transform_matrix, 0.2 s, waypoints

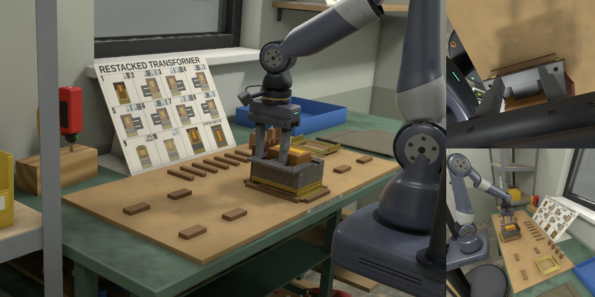R 369 98 993, -1 0 -100, 100 1 -1, 54. Base. Camera -356 1169 1375, 60 -75 -28, -77 -64 6
matrix: -0.007 1.000 -0.009 0.369 1.000 0.007 -0.001 0.098 -0.001 -0.009 -1.000 0.993; gripper: 0.054
base: 0.000 0.000 0.000

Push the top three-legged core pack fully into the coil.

matrix: -0.009 1.000 -0.006 0.369 1.000 0.009 -0.004 0.117 -0.004 -0.006 -1.000 0.976
